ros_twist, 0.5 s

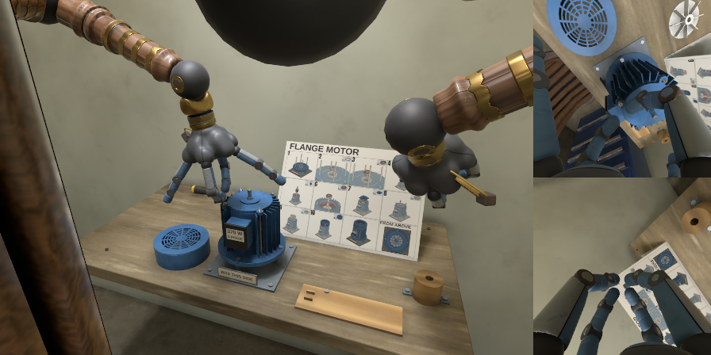R 580 -412 288, 78 -26 -57, 12 95 -27, 19, tips 0 -19 179, 19 0 178, 0 19 178, -20 0 178. L 490 58 215, 9 -16 -98, 95 30 3, 20, tips 0 20 162, 145 0 158, 0 -20 162, -145 0 158. Base. Camera -138 -316 569, 85 35 -39, 37 -93 -2

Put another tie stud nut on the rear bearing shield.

right_twist: {linear: {x: 0.000, y: 0.001, z: 0.001}, angular: {x: 0.00, y: 0.00, z: 0.00}}
right_gripper: {position: 0.019}
right_thumb: {thumb_x: 0.000, thumb_y: 0.000, thumb_z: 0.000}
right_index: {index_x: 0.000, index_y: 0.000, index_z: 0.000}
right_middle: {middle_x: 0.000, middle_y: 0.000, middle_z: 0.000}
right_ring: {ring_x: 0.000, ring_y: 0.000, ring_z: 0.000}
left_twist: {linear: {x: -0.038, y: 0.256, z: -0.053}, angular: {x: 0.04, y: 0.16, z: 0.86}}
left_gripper: {position: 0.018}
left_thumb: {thumb_x: 0.000, thumb_y: 0.005, thumb_z: 0.006}
left_index: {index_x: 0.007, index_y: 0.000, index_z: -0.006}
left_middle: {middle_x: 0.000, middle_y: -0.011, middle_z: 0.008}
left_ring: {ring_x: -0.005, ring_y: 0.000, ring_z: -0.004}
cmd_vel: {linear: {x: 0.000, y: 0.000}, angular: {z: 0.000}}
